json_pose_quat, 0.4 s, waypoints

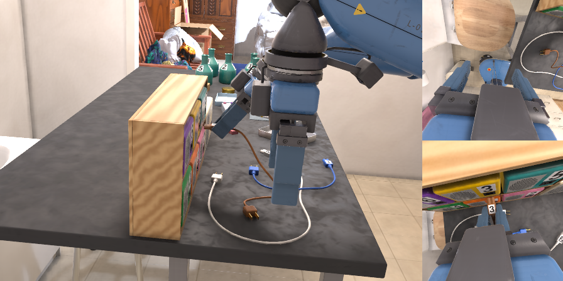R 628 -149 930, 61 0 -79, 0 -100 0, 17. L 532 176 981, 0 0 -100, 0 -100 0, 94. Camera 584 690 1206, 7 -94 -34, -99 -9 5
{"right": {"position": [0.628, -0.149, 0.930], "rotation": [0.002, -0.946, 0.000, -0.325], "gripper": 0.017}, "left": {"position": [0.532, 0.176, 0.981], "rotation": [0.000, -1.000, 0.000, 0.001], "gripper": 0.094}}

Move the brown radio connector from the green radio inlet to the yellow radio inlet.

{"right": {"position": [0.630, -0.149, 0.931], "rotation": [0.001, -0.946, 0.001, -0.324], "gripper": 0.000}, "left": {"position": [0.531, 0.176, 0.982]}}
